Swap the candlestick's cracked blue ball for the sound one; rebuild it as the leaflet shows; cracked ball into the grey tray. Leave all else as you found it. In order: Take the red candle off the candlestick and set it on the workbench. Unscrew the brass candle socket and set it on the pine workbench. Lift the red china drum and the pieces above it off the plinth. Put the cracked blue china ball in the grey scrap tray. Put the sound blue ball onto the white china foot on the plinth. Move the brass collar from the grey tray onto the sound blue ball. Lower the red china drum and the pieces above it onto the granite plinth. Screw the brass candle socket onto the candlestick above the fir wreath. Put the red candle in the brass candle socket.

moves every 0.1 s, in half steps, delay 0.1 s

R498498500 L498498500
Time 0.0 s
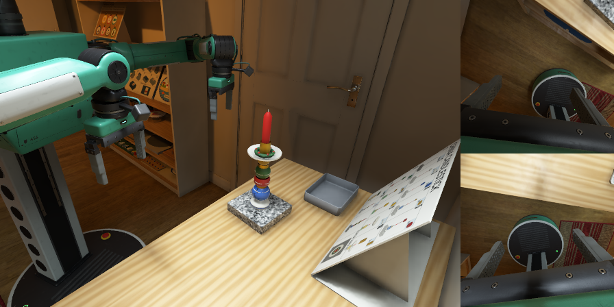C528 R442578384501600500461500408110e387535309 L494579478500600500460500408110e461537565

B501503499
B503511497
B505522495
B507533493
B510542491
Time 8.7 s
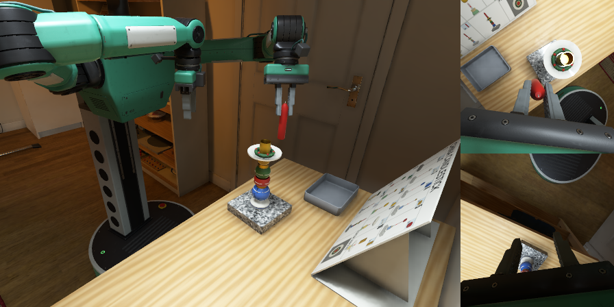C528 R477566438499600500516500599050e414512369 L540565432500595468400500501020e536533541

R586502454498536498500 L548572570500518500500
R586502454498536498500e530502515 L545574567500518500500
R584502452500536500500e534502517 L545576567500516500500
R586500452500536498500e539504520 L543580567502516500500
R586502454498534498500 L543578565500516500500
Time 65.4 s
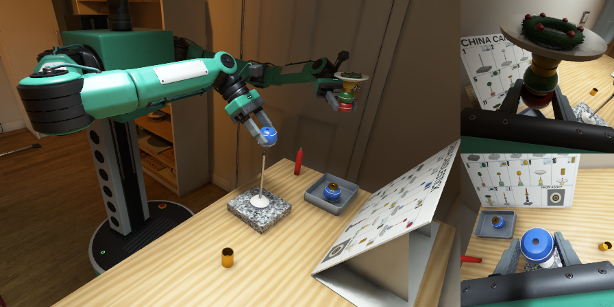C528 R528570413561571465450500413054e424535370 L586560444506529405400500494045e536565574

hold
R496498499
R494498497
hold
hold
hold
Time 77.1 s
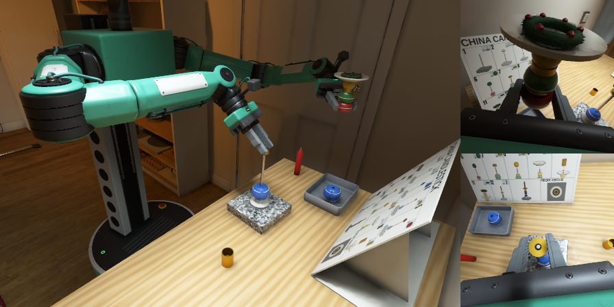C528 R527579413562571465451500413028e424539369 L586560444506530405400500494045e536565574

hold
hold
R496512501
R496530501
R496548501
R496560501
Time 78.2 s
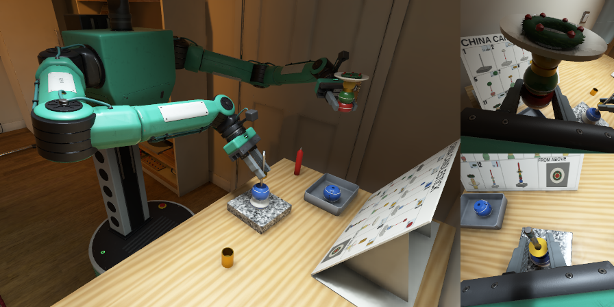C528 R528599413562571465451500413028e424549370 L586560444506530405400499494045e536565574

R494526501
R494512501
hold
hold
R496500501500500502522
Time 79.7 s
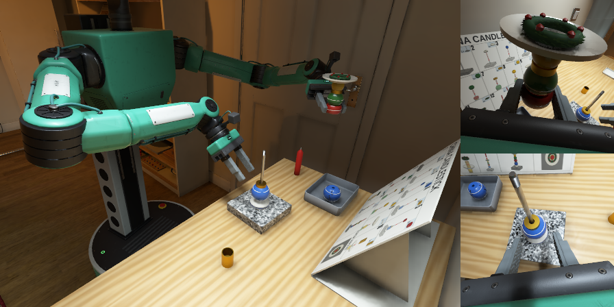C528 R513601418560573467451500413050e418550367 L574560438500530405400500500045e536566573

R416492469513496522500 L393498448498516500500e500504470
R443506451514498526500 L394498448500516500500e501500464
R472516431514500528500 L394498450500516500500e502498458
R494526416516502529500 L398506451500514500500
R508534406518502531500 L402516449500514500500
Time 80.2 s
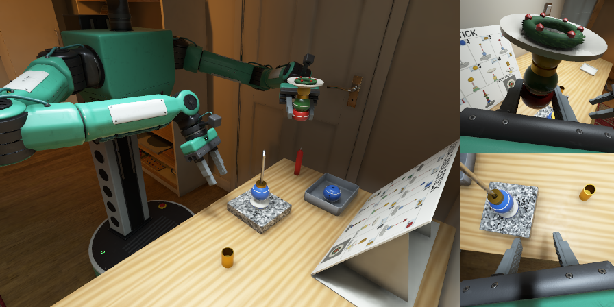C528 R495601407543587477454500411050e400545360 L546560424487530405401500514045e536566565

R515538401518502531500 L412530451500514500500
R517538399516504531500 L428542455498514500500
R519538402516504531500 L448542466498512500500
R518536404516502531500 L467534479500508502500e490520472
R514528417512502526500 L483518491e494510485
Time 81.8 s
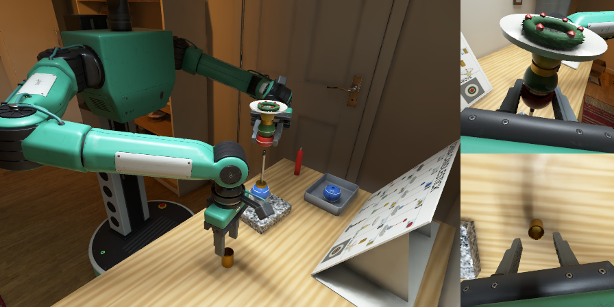C528 R502617366500600500451500413050e408549363 L523572410474530408404500527045e533573552

hold
L498506502
L497516504
L499522504
L499520504
L498518502
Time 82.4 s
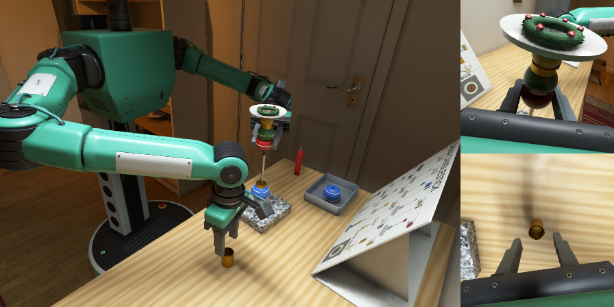C528 R502617366500600500451500413050e408549363 L523576410474530408404500528045e533576552

L498516502
hold
L499500504
hold
hold
R502508502 L497510504
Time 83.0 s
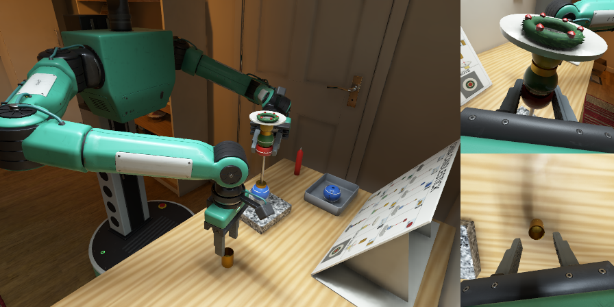C528 R502617366500600500451500413050e408549363 L523579410474530408404500527045e532578552

R502520502 L498526502
R502534502 L498536502
R502540500 L497538504e490522499
R500534502 L497540504e490522499
R498524502 L499540504
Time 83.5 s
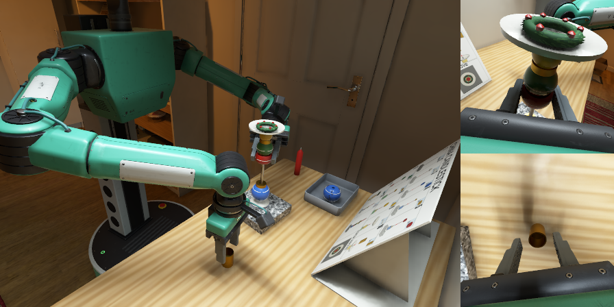C528 R503624366500600501451500413050e410552363 L523587410474529408404499527045e530582553

R498510502 L497540504
L497540504
L498540502
L497540504
L497530504
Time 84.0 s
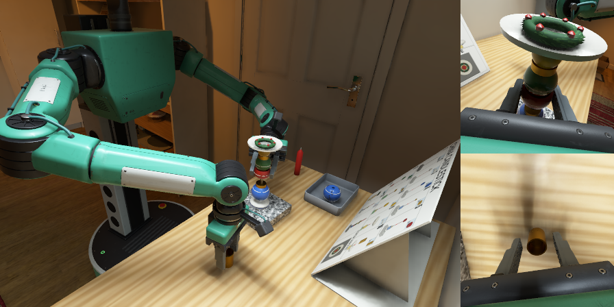C528 R502627366500600500451500413050e410553364 L523599410474529408404500527045e526589553

L497522504
L497508504
L497502504
hold
R499498504500500500460
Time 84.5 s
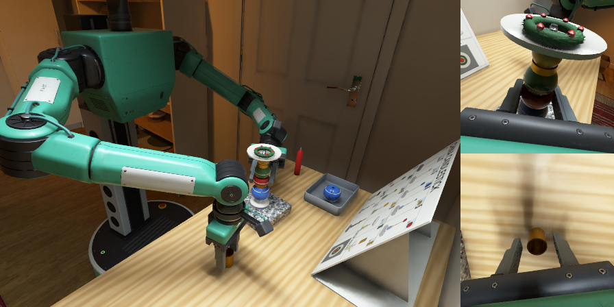C528 R502627366500600500451501413050e410553364 L523604410474529408404500527045e524593553

R499498504500500500460
R500498502500500500460
R500498502498500500471
hold
R498498502500500500500
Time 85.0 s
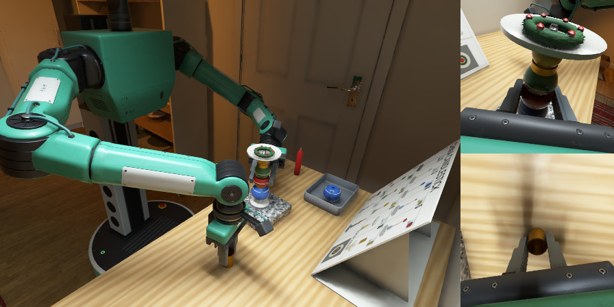C528 R502627366500600500451500413028e410553364 L523604410474529408404500527045e524593553

hold
hold
hold
R499478504
R501456506498498500500
R504426513498490498500
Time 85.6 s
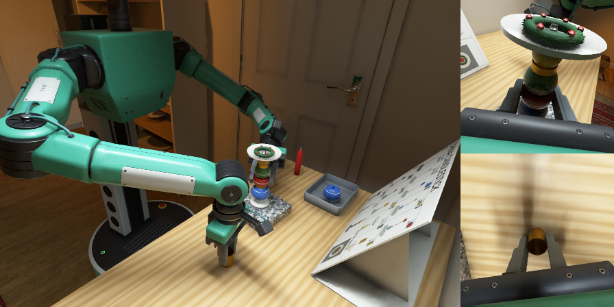C528 R503625366500600500451500413028e410552363 L523604410474529408404500527045e524593553

R507408523498482498500
R509400532498476498500
R513398536499472496500e510454501
R515396539499470494500
R514400541499470494500
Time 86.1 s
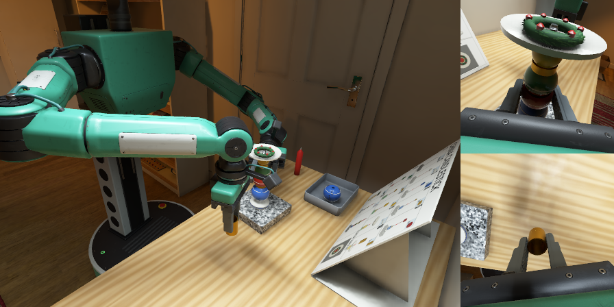C528 R505603372503600499466500406028e410543363 L523604410474529408404500527045e524593553

R517404547499470496500
R522406554499470494500
R527416565499472492500
R532424573501472492500
R539440581501476492500
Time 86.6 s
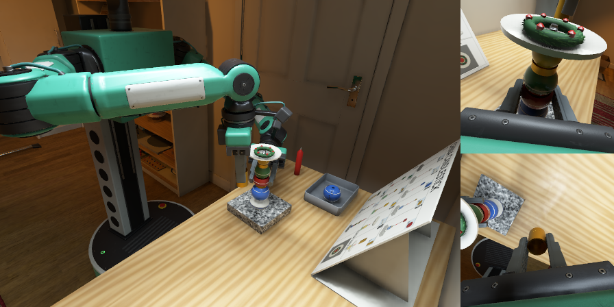C528 R510579385509600499493500400028e414533365 L523604410474529408404500527045e524593553

R544452587499478492500
R543466589499480492500e552482530
R543476589501484490500e550490530
R536488572503488492500e545496527
R523494548501492494500
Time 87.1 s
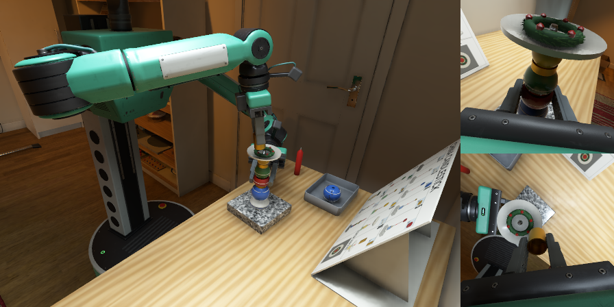C528 R521568407517599502513500401028e426528371 L523604410474529408404500527045e524593553

R511496524
R501496508
hold
hold
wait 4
R498510502
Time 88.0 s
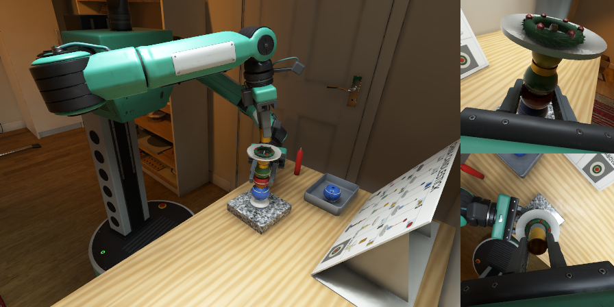C528 R525567414519598503517500401028e430527374 L523604410474529408404500527045e524593553

R498520502
R498526502
R498524502
R498520502
R498512502
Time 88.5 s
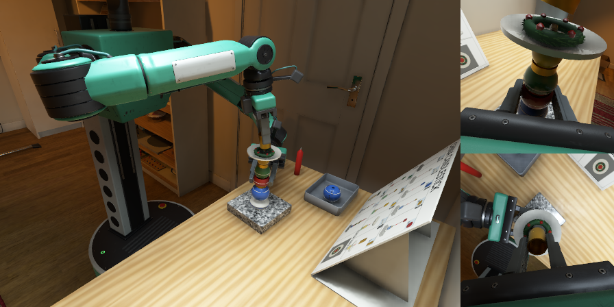C528 R525572414519598503517500401028e430530373 L523604410474529408404500527045e524593553

R497506504500500502500
R495502503499500506500
R496500501498500512500
R498500502497500518500
R501500504497500522500
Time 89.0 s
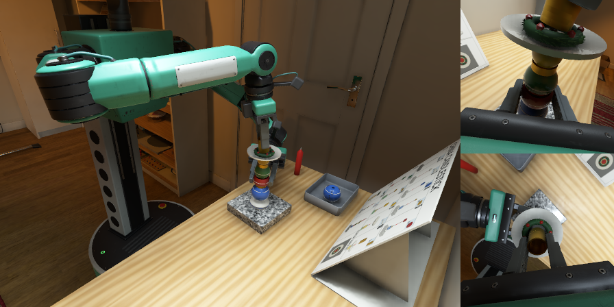C528 R524575414514599503517500401028e431531374 L523604410474529408404500527045e524593553

R503502505495500521500
R502502502496500514500
hold
hold
R498500502500500500500
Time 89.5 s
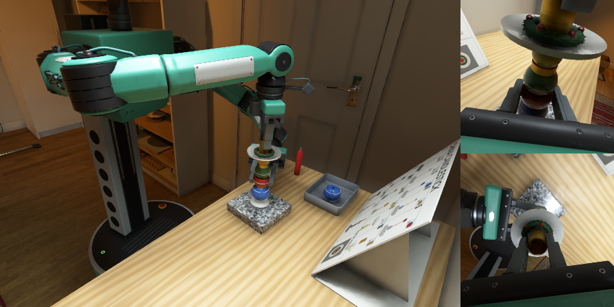C528 R525576414500600500517500401028e438529379 L523604410474529408404500527045e524593553

R498504502500508500500
R498504502500544500500
R498502502500584500500
R498502502500602500500
R498502502500606500500
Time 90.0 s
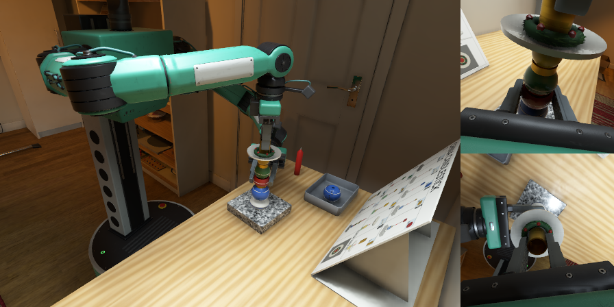C528 R525576414500600500485500401028e438529379 L523604410474529408404500527045e524593553

R498502502500608502500e503492505
R498502502498610502500
R496502499498608500500
R496502499498606500500
R496502499498608502500
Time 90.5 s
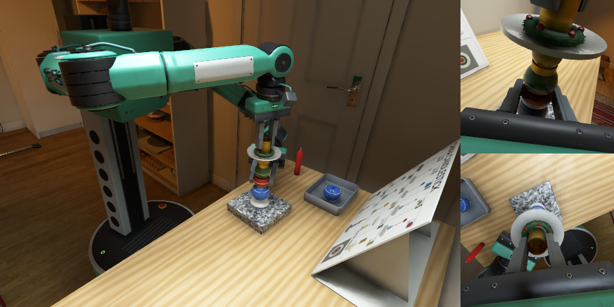C528 R525576414500600500409501458028e438527380 L523604410474529408404500527045e524593553

R496502499498610502500
R496502499498608502500
R496502499498608502500
R496502499500608502500e503490505
R496502499500608502500
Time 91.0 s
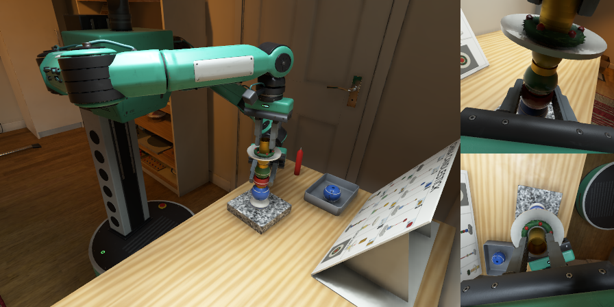C528 R525576414501600500415500552028e438526380 L523604410474529408404500527045e524593553

R494502499498610502500
R494502499500608502500
R494502501500608502500
R494502501500608502500
R494502501500608502500
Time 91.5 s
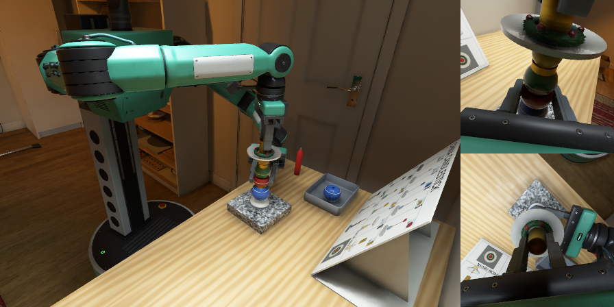C528 R525576414501600500497500600028e437523380 L523604410474529408404500527045e524593553

R494502501500608502500
R494502501500608502500e505488507
R494502501500608502500
R496502501500608502500
R496502501500608502500
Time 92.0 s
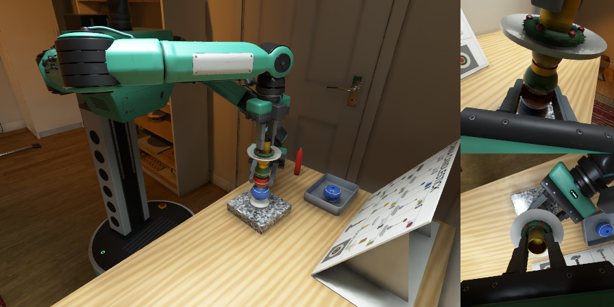C528 R525577414501600500582499557028e437520380 L523604410474529408404500527045e524593553

R496502501500608502500
R496502501500608502500
R496502501500608502500
R496502501500600502500e505488509
R496500501500564502500
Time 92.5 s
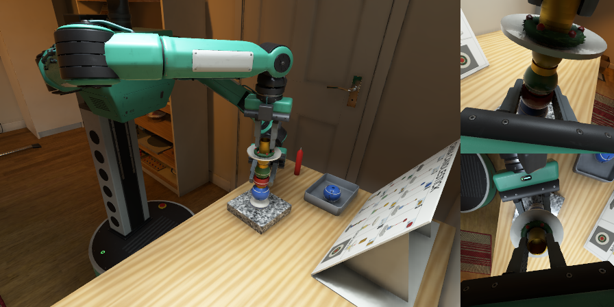C528 R525577414501600500593499463028e437517381 L523604410474529408404500527045e524593553

hold
hold
hold
R496502501502496502522 L497500504500500498521
R496502501502486502500
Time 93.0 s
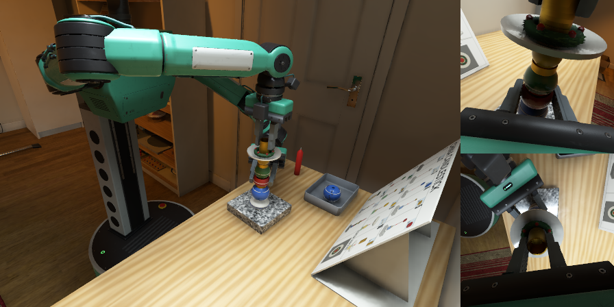C528 R525577414501600500579499439028e437515382 L523604410474529408404500527045e524593553

R498500502500450500500
R500496502500414500500
R498498502500396500500
R498498500500392500500 L498498500
R498498502500390500500
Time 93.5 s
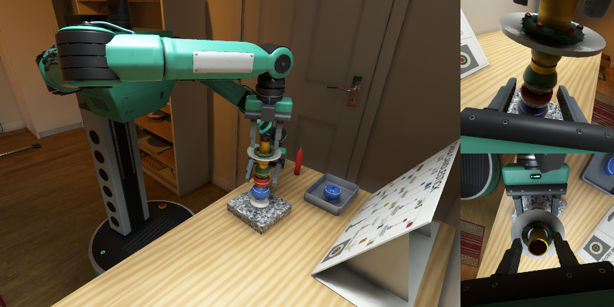C528 R525577414500600500600500499050e437518381 L523604410474529408404500527066e525593553

R498498502500392500500 L499498504
R498496502502392500500e504510501 L503498521
R498498502502392500500 L510496542502500500500
R500498502500390498500 L520490568506502499500e514484557
R500498502500392498500 L530484587510502498485e522468570
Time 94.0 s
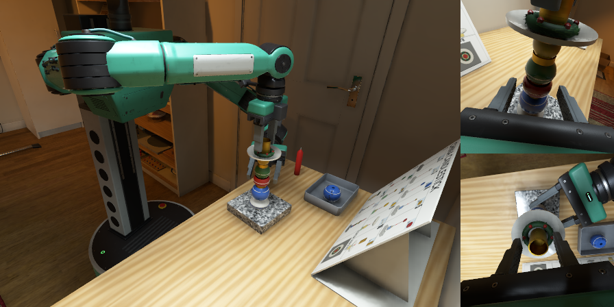C528 R525577414500600500555500584050e437521381 L525604416474530408404500527066e525592557

R498496502500392500500 L539470595521502493500
R498498502500392500500 L543460591532504491500
R498498502502390500500 L547452590536504489500
R498500500502392500500 L545454590536504489500e524420542
R498498500500394500500 L546454588536504489500e521418535
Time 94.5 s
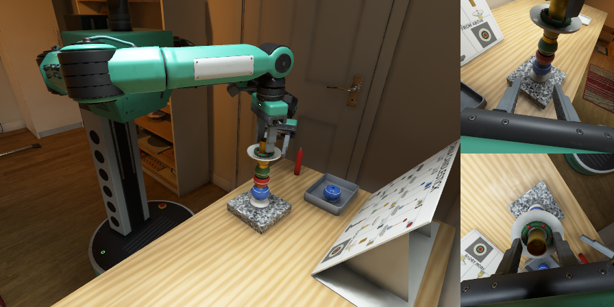C528 R525577414500600500458500591050e438525380 L536595440475553419405500530051e533576575

R498496502500392498500 L548456588536504489500
R496498501502390498500 L548464584538504489500
R496498499502392500500e506504503 L549476576538504487500
R498500500500392500500 L555492565538502487500
R498498500500392500500 L557512555536500487500
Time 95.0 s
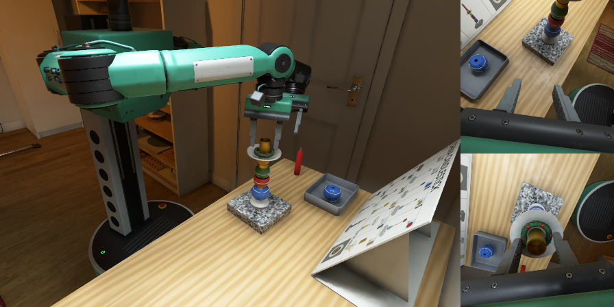C528 R525577414500600500401500514050e437527380 L550587462480579442406500533051e536558583

R498498500500390500500 L559532541536498487500
R498498500500390500500 L558544529534496489500
R498498502502392500500 L548544515527496492500
R498498502502392500500 L533536507519498493500e505492464
R496498499500392500500 L516520502511498496500
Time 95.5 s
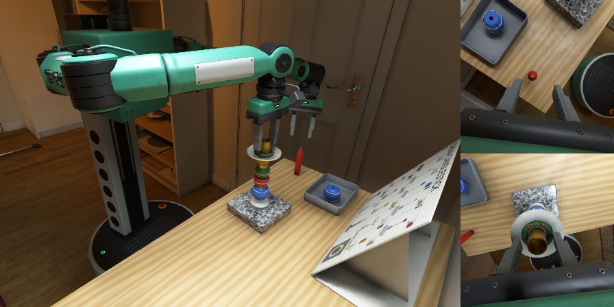C528 R525576414500600500435500424050e438529380 L565597470489594467405499531051e538552577

R496498499500398500475
R496498501500432500500 L498498502
R498498502500476500500
R498496502500536500500
R498496502500584500500e500494502
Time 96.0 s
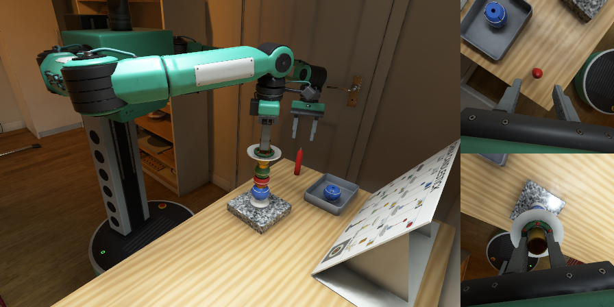C528 R525577414500600500486500401028e438530379 L566599471490595469405500530051e538551575

R498494502500606500495
R498492500500610500500
R498492500498612500500
R498490500498610500500
R498490500498610500500e501488504
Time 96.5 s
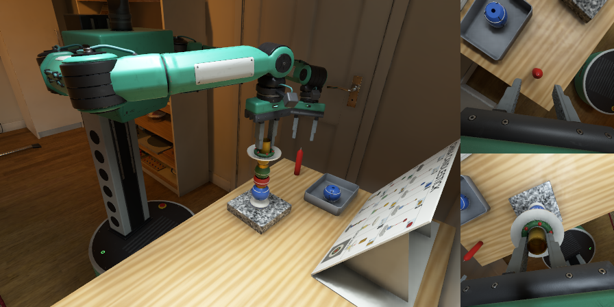C528 R525577414500600500410500456028e438528379 L566599471490595469405500530051e538551575

R496490499498610500500e501486504
R496490499498612500500e501486504
R496490499498610500500
R496490499498610500500
R496490499498610502500
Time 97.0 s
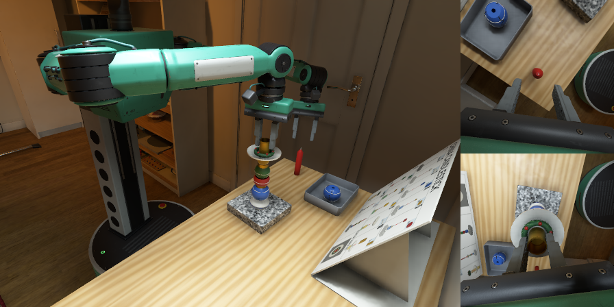C528 R525577414501600500415500553028e437526380 L566599471490595469405500530051e538551575

R494490499500610502500
R494490499500610500500
R494490499498610500500
R494490501498610500500e503484507
R494490501500610500500e507480509
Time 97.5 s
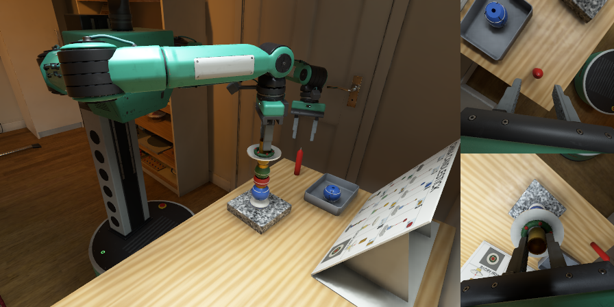C528 R525577414500600500501500600028e437524380 L566599470490595469405500530051e538551575

R494490501500610502500e507486509
R494490501500610502500
R494490501500610500500
R493490503498610502500
R495490503498610502500
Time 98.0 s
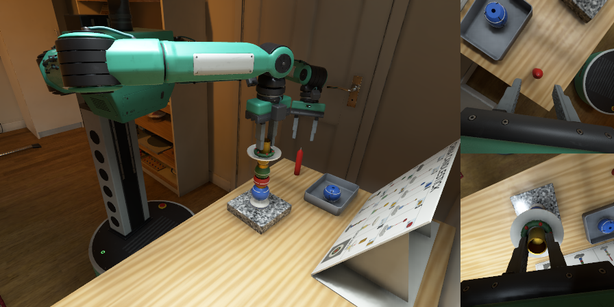C528 R525577414500600500586500552028e437520380 L566599470490595469405500530051e538551575

R495490503500612500500
R495490503500610500500
R495490503500610502500
R495490503500602502500e506482511
R497490504500566500500
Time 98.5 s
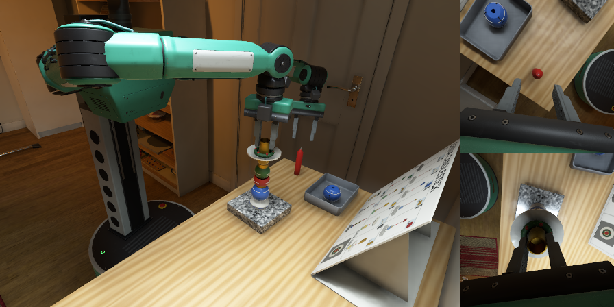C528 R525577414500600500589500455028e437517381 L566599470490595469405500530051e538551575

hold
R498490502
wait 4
L496498499
hold
hold
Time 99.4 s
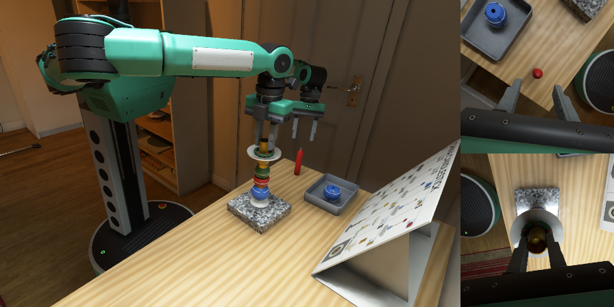C528 R525577414500600500579500438028e437515382 L566599470490595469405500530051e538551575

hold
R498490502500496500522 L495514495500500500493
R498490502500486500500 L494534489
R496496501500450502500 L490558482
R496504499500412502500 L491574476
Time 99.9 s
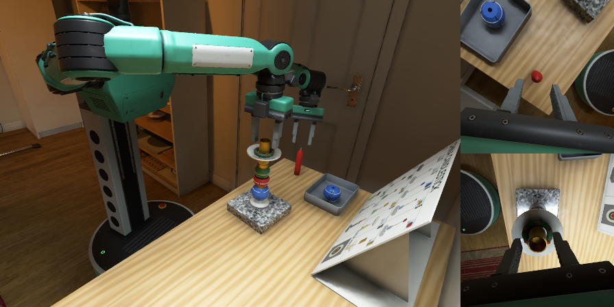C528 R525575414500600500584500446050e437515382 L565604469490595469405500530044e538553574

R498502500502396500500 L491564478
R498500500502392500500 L494542487
R496498499500390500500 L495518493
R496500501500390500500 L496504497500500498474
R498500502502392498500
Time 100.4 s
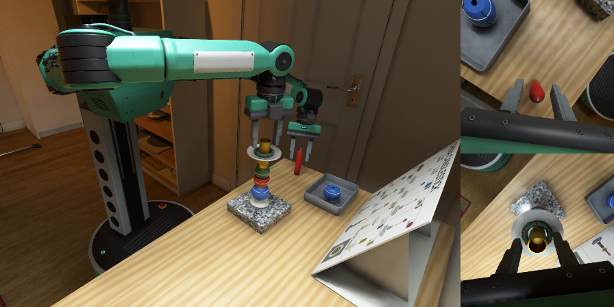C528 R525576414499600500593501538050e437519381 L564616465490595469405500530044e538560570

R498500500502392498500e504510501
R496498499500392500500 Le501496496
R498498502500390500500 L498496502
R498498502500390500500
R498500500500392500500
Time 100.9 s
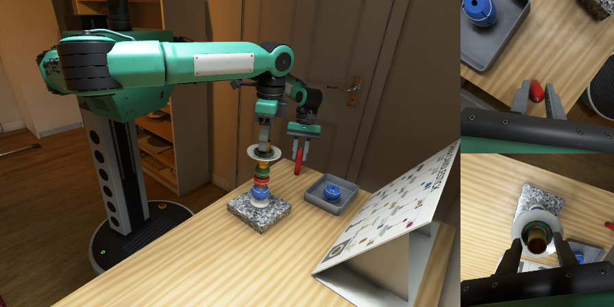C528 R525576414500600500517500598050e437522380 L564616465491595470405500530021e538559569

R498498500502392498500
R498500502502392498500
R496500499500390500500
R498498500500390500500
R498498502500392500500
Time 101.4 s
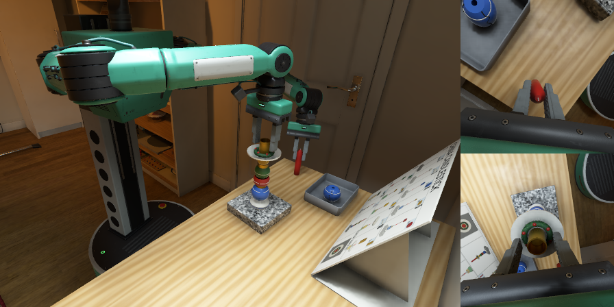C528 R525576414500600500426500567050e437525380 L564616465491595470405500530021e538559569

R498500502502392500500e504506503
R498498500502392500500
R498498500500392500500
R496500501500390500500
R496500501500390500500
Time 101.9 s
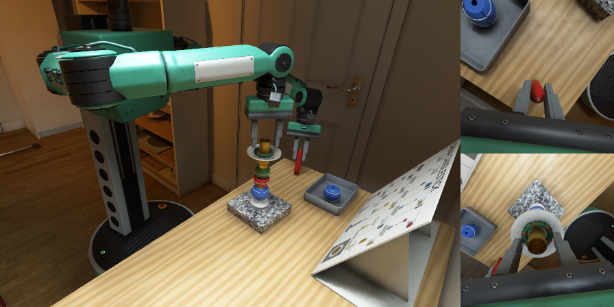C528 R525577414500600500403500474050e438527380 L564616465491595470405500530021e538559569

R498498500502392500500
R498498500502392500500
R498498500500390500500
R498500500500398498474
R498498502502432500500e502502502
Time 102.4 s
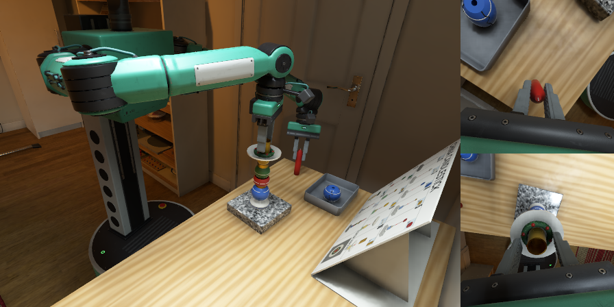C528 R525577414500600500470500405050e438530379 L564616465491595470405500530021e538559569

R496498501500478500500
R498496500498536500500
R498496502500584500500
R498496500500606500495
R498496500498610500500
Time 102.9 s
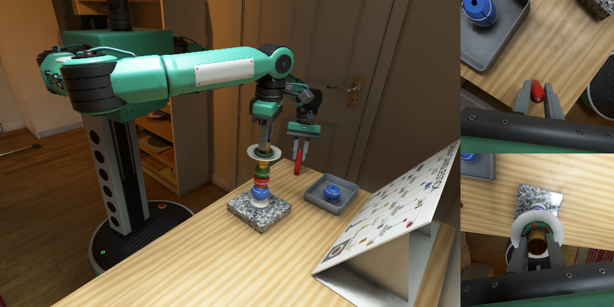C528 R525577414500600500451500413028e438529379 L564616465491595470405500530021e538559569

R498496500498610500500
R496496499498610500500e505490505
R496496499498612500500
R496496499498612502500
R496496499498610502500
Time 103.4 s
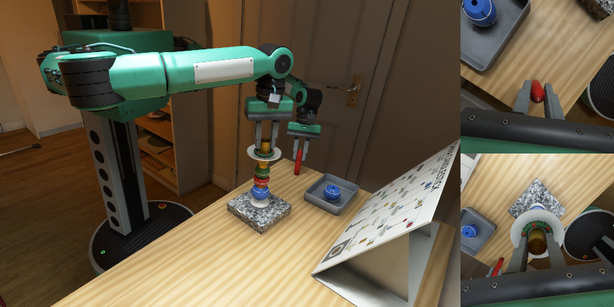C528 R525577414501600500400501495028e437528379 L564616465490595470405500530021e538559569

R496496499498610502500
R496496499498612502500e505488507
R496496499500610500500
R496496499500610500500
R496496499500612502500
